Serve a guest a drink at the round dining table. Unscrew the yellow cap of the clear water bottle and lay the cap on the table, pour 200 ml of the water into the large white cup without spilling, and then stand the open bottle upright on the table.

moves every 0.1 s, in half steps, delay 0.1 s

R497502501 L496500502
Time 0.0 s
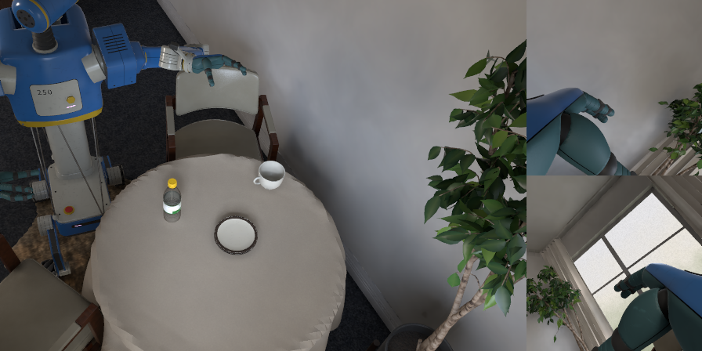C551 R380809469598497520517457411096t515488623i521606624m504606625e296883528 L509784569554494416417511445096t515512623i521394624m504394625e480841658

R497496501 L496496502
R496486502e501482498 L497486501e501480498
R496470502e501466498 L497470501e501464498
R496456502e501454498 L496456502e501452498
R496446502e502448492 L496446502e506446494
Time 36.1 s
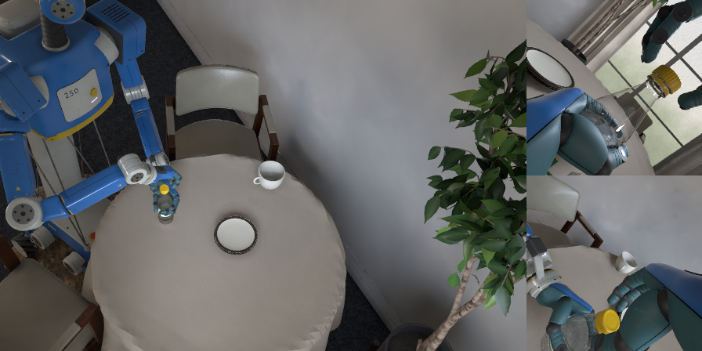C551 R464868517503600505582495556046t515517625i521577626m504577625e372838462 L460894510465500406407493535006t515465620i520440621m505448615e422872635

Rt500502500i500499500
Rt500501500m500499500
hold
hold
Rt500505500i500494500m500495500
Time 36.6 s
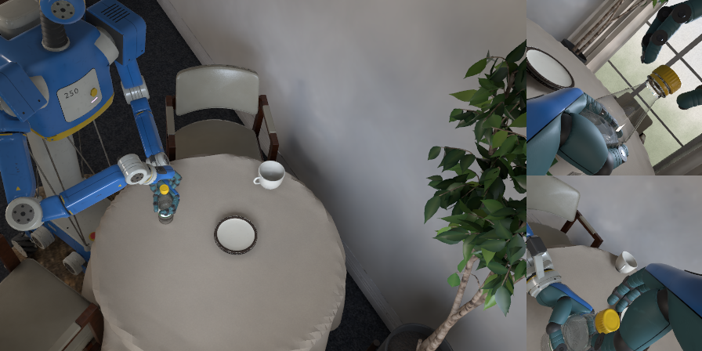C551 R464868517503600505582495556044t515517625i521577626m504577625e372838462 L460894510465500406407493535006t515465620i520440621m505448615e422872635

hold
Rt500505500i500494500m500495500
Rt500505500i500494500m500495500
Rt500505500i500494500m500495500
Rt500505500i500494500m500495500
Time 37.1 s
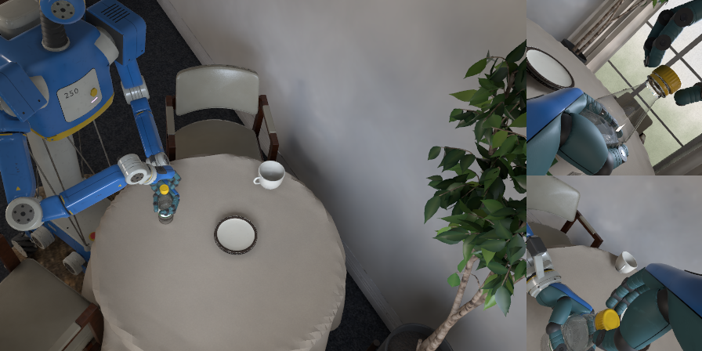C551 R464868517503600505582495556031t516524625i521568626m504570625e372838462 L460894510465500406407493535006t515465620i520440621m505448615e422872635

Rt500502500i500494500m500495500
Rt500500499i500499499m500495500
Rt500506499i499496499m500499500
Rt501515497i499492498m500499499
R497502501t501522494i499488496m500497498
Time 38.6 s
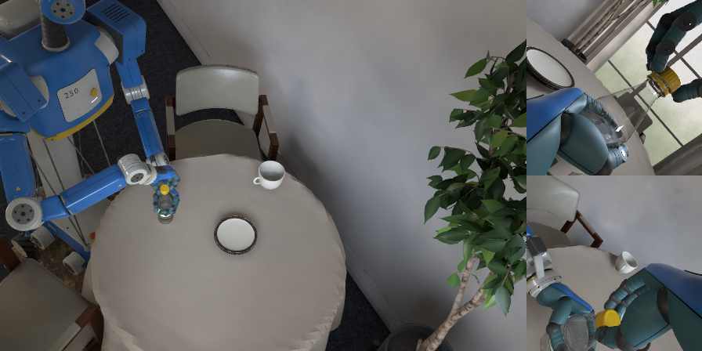C551 R464868517503600505582495556024t515527625i522564626m504566625e372838462 L460894510465500406407493535006t515465620i520440621m505448615e422872635

L495498501500524500500
L495500504502530501500
Rt500517495i499489497m500495498 L497500505502528501500
Rt499519494i499487496m500495498 L498500503501518498500
Rt498521493i499486495m500494497 L496500502501508498500
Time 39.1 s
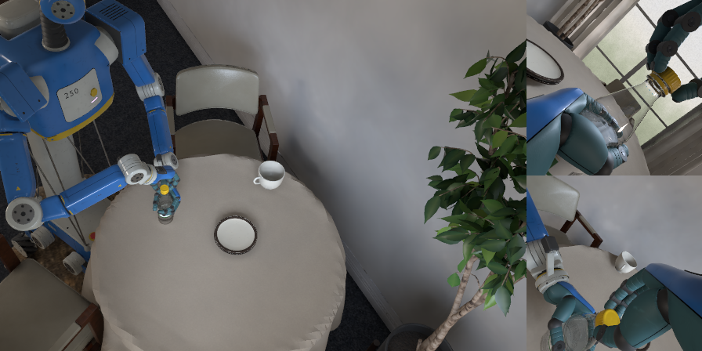C551 R464868517503600505583495556023t518527625i521565626m504565625e372838462 L459894511447499415415492552006t515465620i520440621m505448615e440867638

Rt497520494
Rm501494498
L498500499
L498500499501506498500
L496500502501518498500e543482498
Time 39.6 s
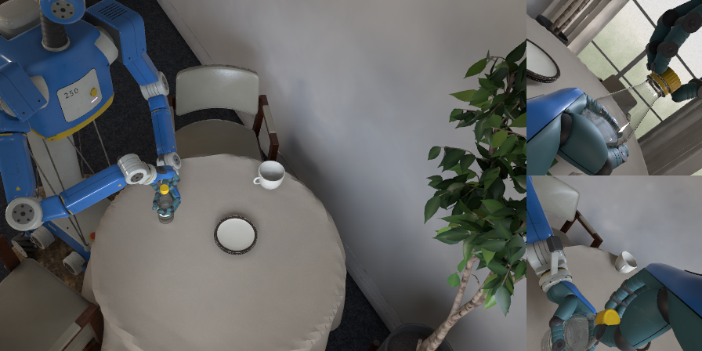C551 R464868517503600505583495556023t519527624i521565625m504565625e372838462 L459894511446500416416492554006t515465620i520440621m505448615e441867638

Rt496520494 L495500504502528501500
L495500504502530501500
Rt493520494 L495500504503524499500
L496500502501514498500t505464482m499504498
hold
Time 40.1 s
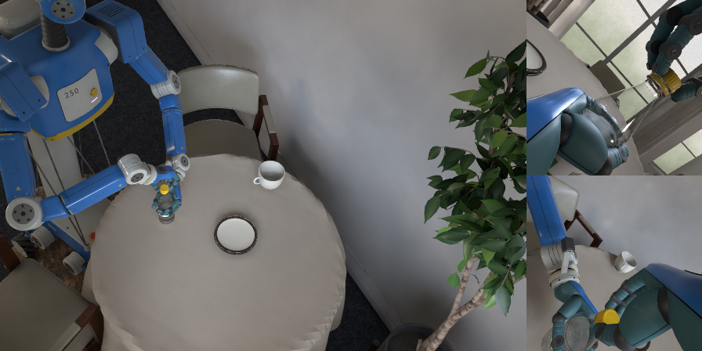C551 R464868517503600505583495556022t521528624i520565625m504565625e372838462 L458894512431500428428491569006t515465620i520440621m505448615e454861636

Rt490520494
Lt506464481m500503498
L497500501501504498500
L497500501501514498500
Rt489520493 L496500502500524500500
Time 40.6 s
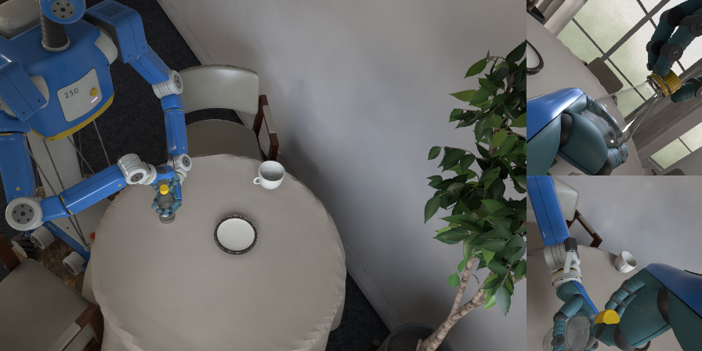C551 R464868517503600505583495556022t520527625i520564625m504565625e372838462 L457894512429500429430491570006t514465620i519440621m504448616e455860635

L495500504500530500500
Rt491519493i500491497m501493497 L494500506501530498500
L492500505501520498500
L493500503
Ri500496499m500490496 Lt504464482i501522492m501502499
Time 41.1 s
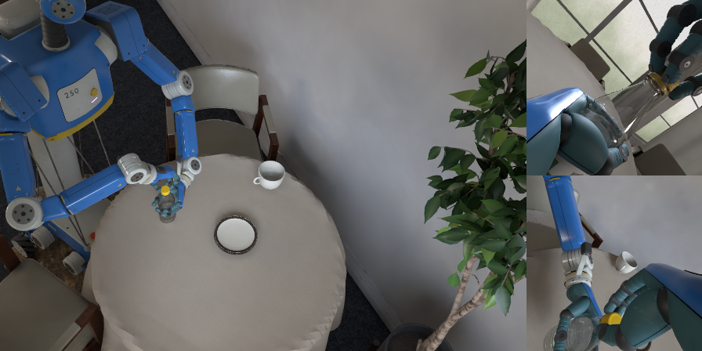C551 R464868518503600505583495556017t516531624i521558623m504567625e372838462 L457894514417498445445489583006t516465620i519439621m504449615e464856630

hold
hold
Rt497508498i500498500m501494498 Lt503464482m500503498
Rt500499500i500500499m501500500
Rt500498500i500502500m501502500
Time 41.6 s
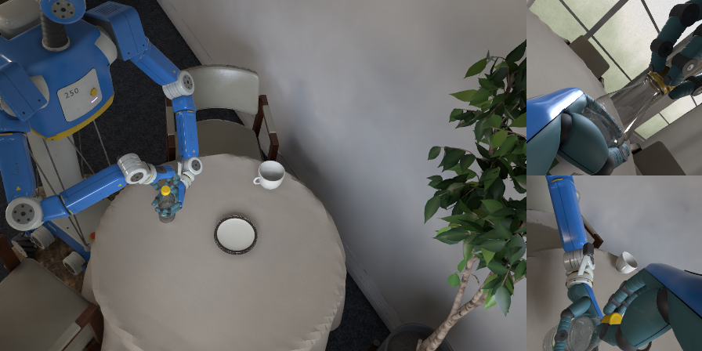C551 R464868518503600505583495556017t515531624i521557624m504568625e372838462 L457894514416499445446489583006t516465620i519440621m505448616e465855630

Rt499496500i500504500m500504500
Rt498490500i500514501m500510500
Rt498486500i500519501m500510500
Rt498487500i499520501m500506500
Rt499494500i500509501m500501500
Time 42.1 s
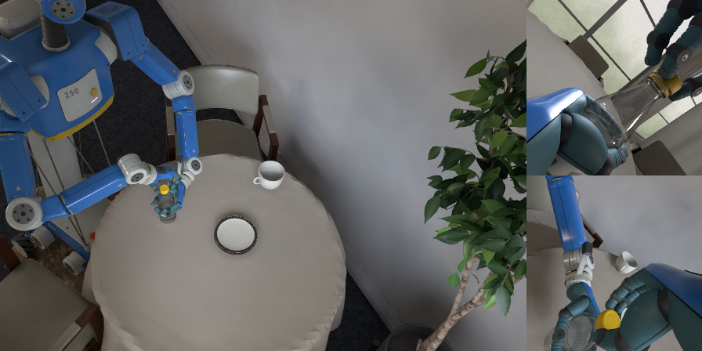C551 R464868517503600505583495556042t515518624i521573625m504578626e372838462 L456894514416499445446490583006t513465620i520440621m505448616e464856630

Rt500500501i500501501
Rt500502500i500497500
L498500499501496498500
L499500497499488497500
L500500496499480497500
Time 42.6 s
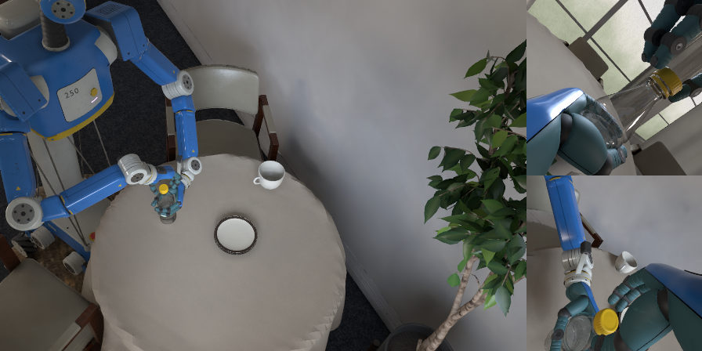C551 R464868517503600505582495556046t515516624i521577625m504577626e372838462 L456894514418499443444490582006t513465620i520440621m505448616e463856631

L499500495499472497500
L499500495501466498500
L499500495501464498500
L501500494499464497500
L501500494499462497500
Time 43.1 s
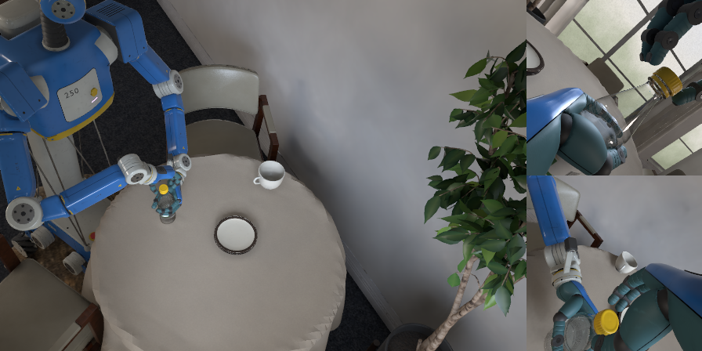C551 R464868517503600505582495556046t515516624i521577625m504577626e372838462 L458894512435500424424491564006t513465620i520440621m505448616e448864637

L501500494499462497500
L500500496501462498500
L502500497501464498500
L503500495499464497500
L503500495499464497500
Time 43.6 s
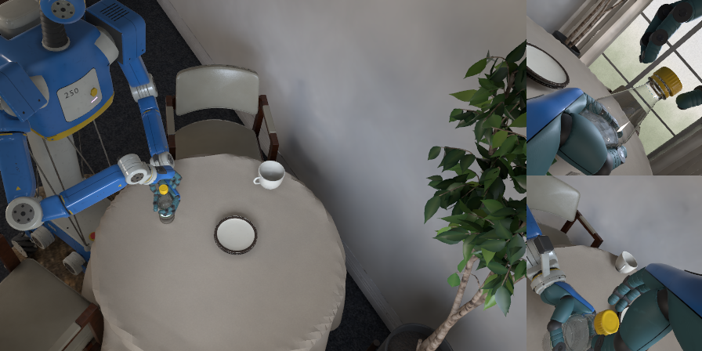C551 R464868517503600505582495556046t515516624i521577625m504577626e372838462 L460894510463500407407493537006t513465620i520440621m505448616e421872635

L502500497501464498500t508464482m500503498
L502500497501466498500
L502500497501468498500
L501500498500476500500
L500500500500488500500
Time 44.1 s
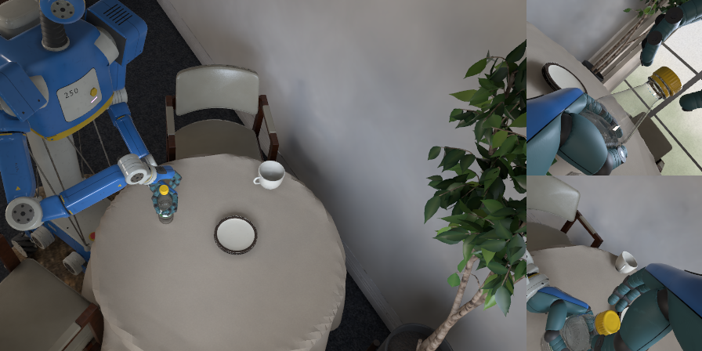C551 R464868517503600505582495556046t515516624i521577625m504577626e372838462 L463894509492500400400494508006t513465620i520440621m505448616e395872622

hold
hold
hold
hold
hold
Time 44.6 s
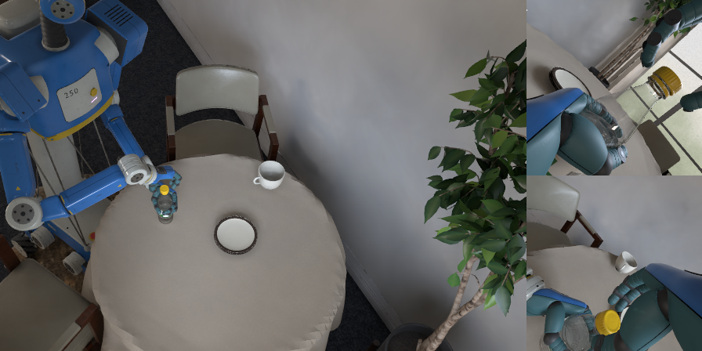C551 R464868517503600505582495556046t515516624i521577625m504577626e372838462 L463894509495500400400494505006t513465620i520440621m505448616e394871621

R498500499t501503500i500498500m500498500
R499500497502500501500t501511499i500493499m500496499
Rt500504500i500496500m500495500
Rt500503500i500496500m500495500
Rt500502501i500497501m500496501
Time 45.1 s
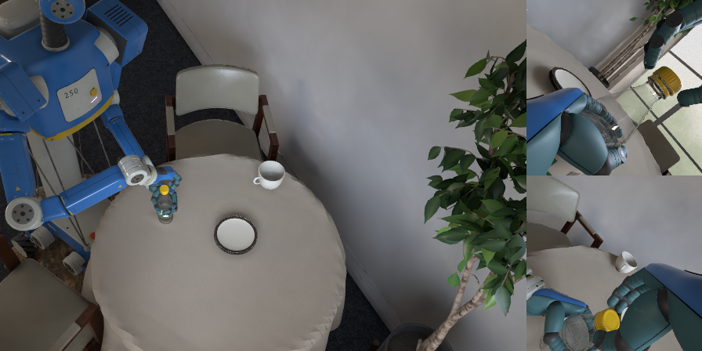C551 R464868517502600506583495556035t515523624i521572625m504573625e372838462 L463894509495500400400494505006t513465620i520440621m505448616e394871621

Rm500495500
Rt500503500i500496500m500495500
Rt499500500i500494500m500494500
Rm500495500
Rt500499500i500495500m500499500
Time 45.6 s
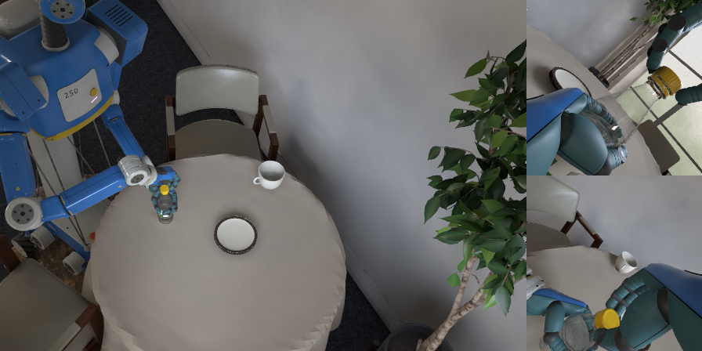C551 R464868517503600505583495556028t515524625i521567626m504566626e372838462 L463894509495500400400494505006t513465620i520440621m505448616e394871621

Rt500507499i500497499m500498499
Rt502519495i500491497m500495498
Rt502523494i500489496m500493497 Lt508464482m500502499
hold
Ri499488496m500491497
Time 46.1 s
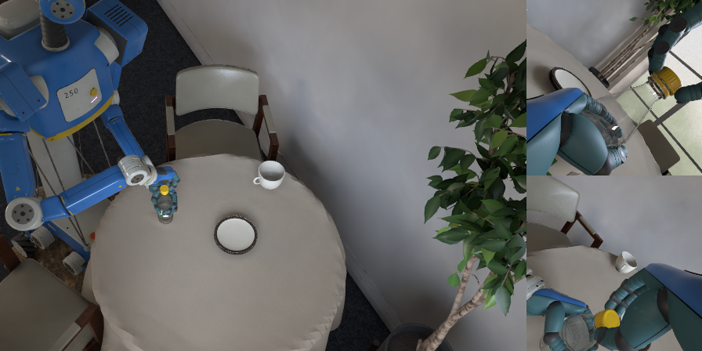C551 R464868517502600505583495556024t516526624i522564625m504565625e372838462 L463894509495500400400494505006t514465620i520440621m505448616e394871621

hold
hold
L496500500500512500500
L493500500500526500500
L493500503502534501500
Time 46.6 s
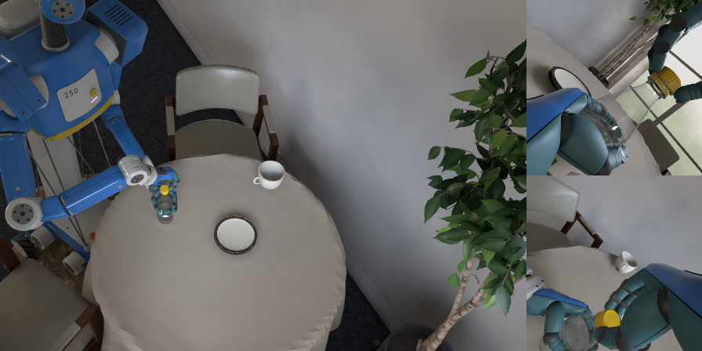C551 R464868516503600506583495556023t517526624i521564625m504565625e372838462 L462894509490500401401494510006t514465620i520440621m504448616e402872626

Rt499523493i499487496 L494500506502534501500
Rt498526492i499485495m501492497 L495500504502522501500
Rt498528490i499483494m501491496
Ri500482494
Rt497528490
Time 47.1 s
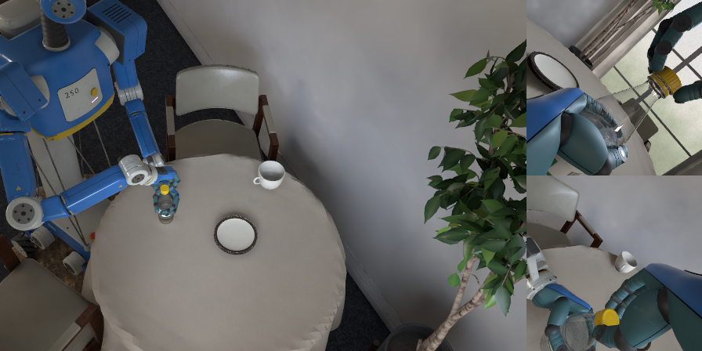C551 R464868517502600505583495556023t519527624i520565625m504564625e372838462 L461894510472500404404492528006t514465620i520440621m504448616e416872633

Rt497527490
L497500501501508498500
L496500500503518499500
L495500501502528501500
Rt495527490 L495500504502530501500
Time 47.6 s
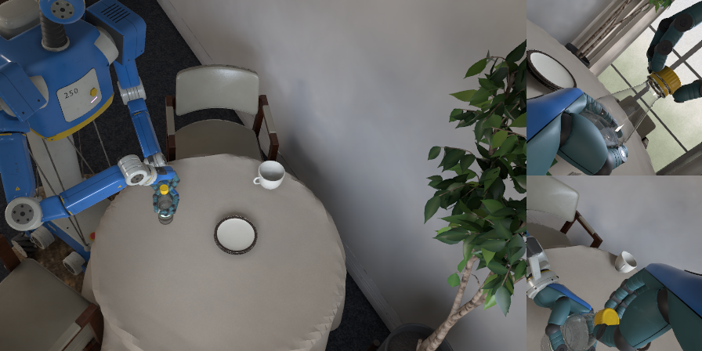C551 R464868516503600505583495556022t519527624i521565625m504564625e372838462 L460894509467500406406493533006t514465620i520440621m504448616e421872635

L497502505503524499500
Rt492526490i499481493 L496502502503514499500
hold
Rt490526490
hold
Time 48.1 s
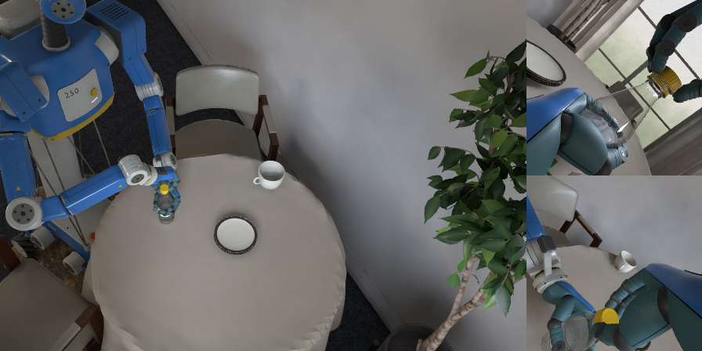C551 R464868517503600505583495555022t521528624i520565625m504563625e372838462 L459894510453500412412492547006t514465620i520440621m504448616e435868638

L498500499503504499500
Rt488526490 L497500501502514501500
L495500501502526501500
L495500504502532501500
Rt486526490 L495500504502530501500e579468493
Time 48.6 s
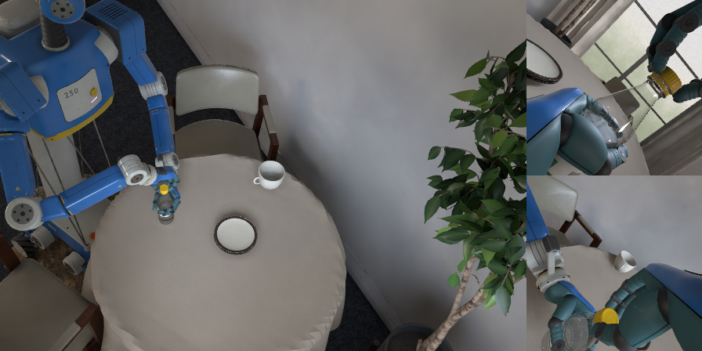C551 R464868516503600505583495555022t522528624i520565625m503563625e372838462 L459894511447500415416491553006t514465620i520440621m504448616e441866638

Ri500485495m502489496 L496500502501520498500
L496500502501510498500
hold
Ri499493497m501486494 Li500523491
hold
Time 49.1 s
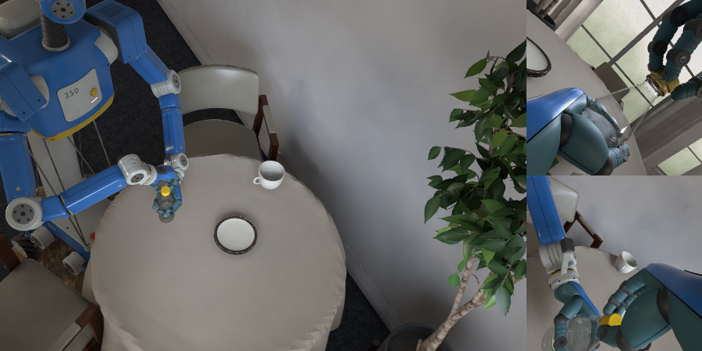C551 R464868517502600506583495556016t514530623i521555623m505567626e372838462 L458894512435500424424489564006t517465620i519440621m504449616e452862637

Rt497512496i500498499m500492497 Li499522492
Rt500501500i501500500m500500501 L493498500i497518494
Rt500498500i500502500m500502500 Li495516496
Rt499496500i500504500m500504500 Li493514496
Rt498490499i500514501m500510499 Li495518494
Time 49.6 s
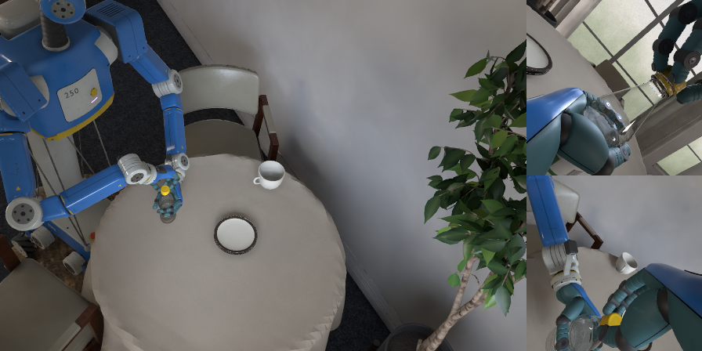C551 R464868517502600506583495556020t515527624i522556623m505568626e372838462 L459894511435500424425488565006t517465620i525439622m504449616e453861637

Rt499479500i500529502m500517499 Li496522491
Rt499478499i499531501
Rt500488501i499518501m500508500
Rt501498500i499503500
Rt501504501
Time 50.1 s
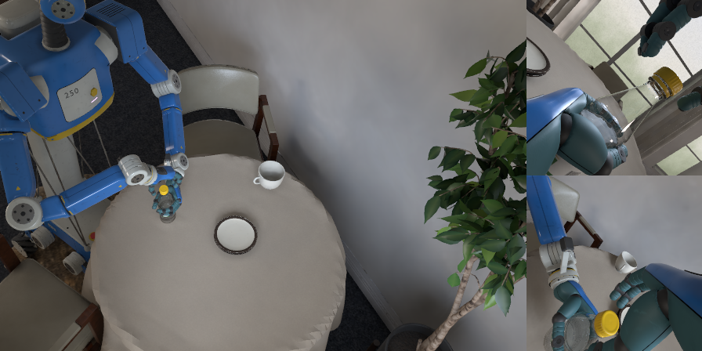C551 R464868517502600505583495556067t514505624i521588625m505585625e372838462 L458894512435500424424490565005t514465620i521440621m504448616e452862637

hold
Rt500502500
R496490500
R496468500
R497458498504504500500 L497500498501496498500
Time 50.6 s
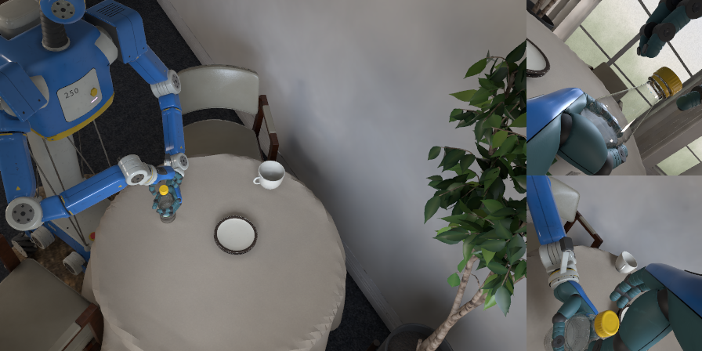C551 R464867517502600505583495556061t515509624i521585625m505585626e373836461 L458894512435500424424490565005t514465620i521440621m504448616e452862637

R497464493514510499500 L499500497501490498500
R494476490523516497500 L499500497501482498500
R492486490530520497500 L499500497499478497500
R492492490532522498500 L498500496499476497500
R493496491532524498500 L499500497501476498500
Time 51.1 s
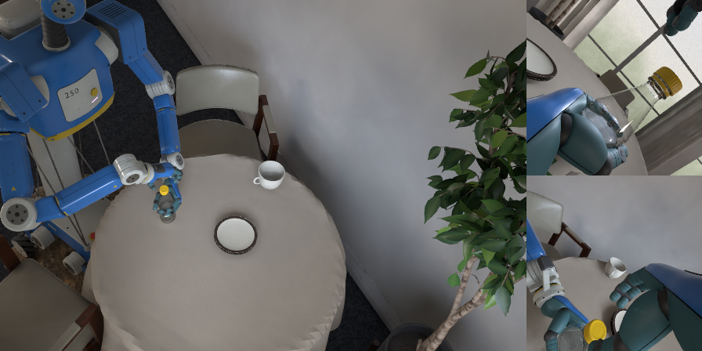C551 R464859516505597522588485544061t515509624i521585625m505585626e366839461 L459894511445500416417491555005t514465620i520440621m504448616e441867638

R494496490530524497500 L501500498501476498500
R493496491533524496500 L501500498501476498500
R492496490533522496500 L502500497499476497500
R492498490532522498500 L500500496499476497500
R492500490532522498500 L501500498501476498500
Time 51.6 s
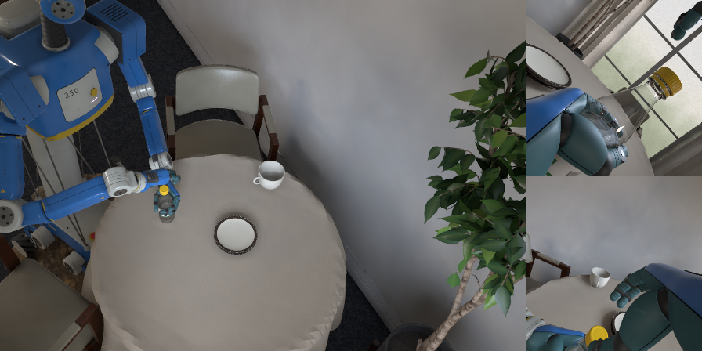C551 R463857514515588546595474519061t515509624i521585625m505585626e355846465 L461894510464500407407493536005t514465620i520440621m504448616e422871635

R491502492532522498500 L501500498501476498500
R491504492530524497500 L501500498500476500500
R491506492530524497500 L501500498498476499500
R490508494533522496500 L501500498499476497500
R488508493533522496500 L501500498501476498500
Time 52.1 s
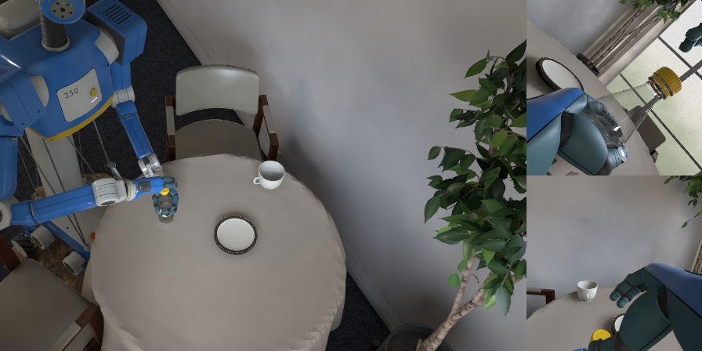C551 R462857513527574562595470495061t515509624i521585625m505585626e347852471 L462894509482500402402493518005t514465620i520440621m504448616e406873629

R488510493532522498500 L501500498501480498500
R488512493532524498500 L500500500
R487516495532524498500
R487518495530524497500
R486518496530522497500
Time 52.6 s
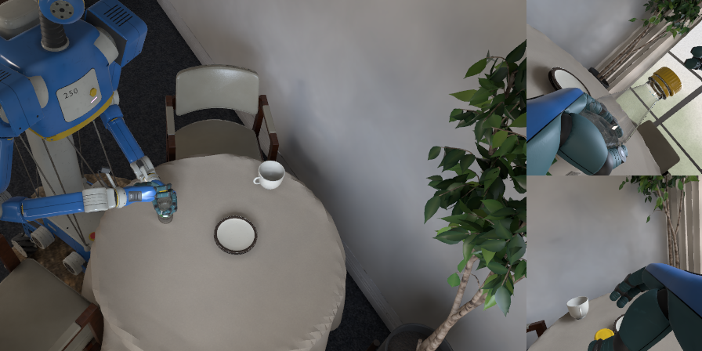C551 R460859511542553574591473467061t515509624i521585625m505585626e336859481 L463894509495500400400494505005t514465620i520440621m504448616e394871621

R487518495532522498500
R485520494532522498500
R485520494533522496500
R484520495533524496500
R486520496532524498500
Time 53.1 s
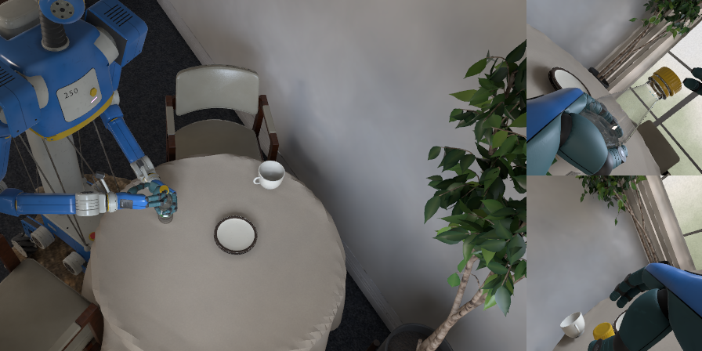C551 R457863509560528575580485442061t515509624i521585625m505585626e326865498 L463894509495500400400494505005t514465620i520440621m504448616e395871621

R486520496530524497500 Lt509465482
R484520495530522497500
R488516497524518498500
hold
R497502501503502499500
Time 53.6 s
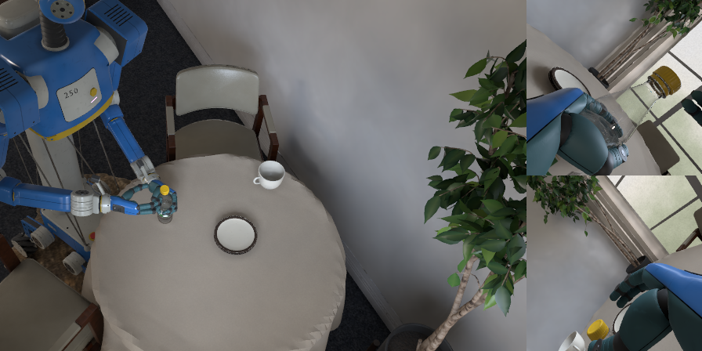C551 R455866508574509567567500426061t515509624i521585625m505585626e322868511 L463894509495500400400494505005t515465620i520440621m504448616e395871621

R497502501
hold
hold
Rt500498500i500503501m499495498
Rt500491501i498510501m500481489
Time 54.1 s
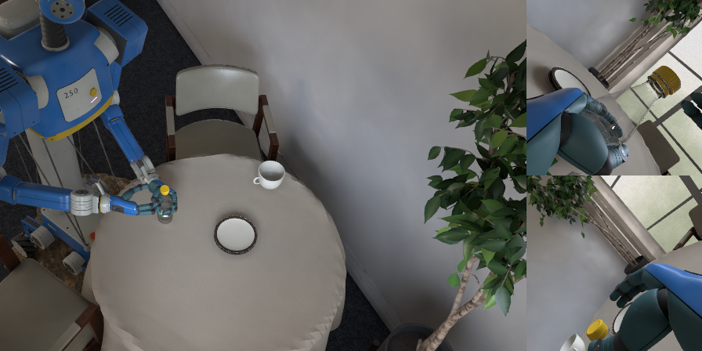C551 R454866508574509567567500426061t515509624i521585625m505585626e322868510 L463894509495500400400494505005t515465620i520440621m504448616e395871621

Rt500484500i496516500m501462468
Rt500482499i495516498m502465460
Rt500487498i496511498m502480462
Rm501494478
Rt500497499
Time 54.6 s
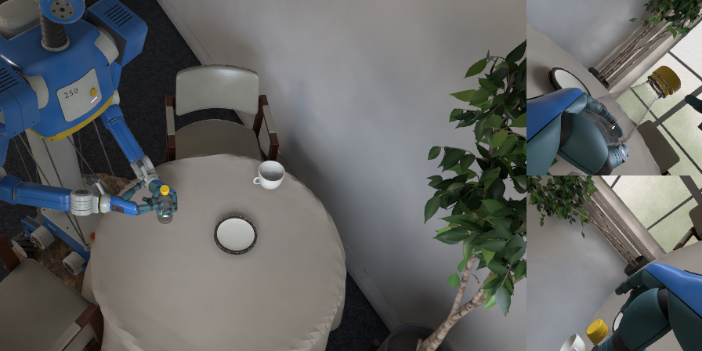C551 R454866508574509567567500426070t515490624i516605624m506544581e322868510 L463894509495500400400494505005t515465620i520440621m504448616e395871621

Rm500500496
hold
hold
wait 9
Lt506465482m500502498
hold
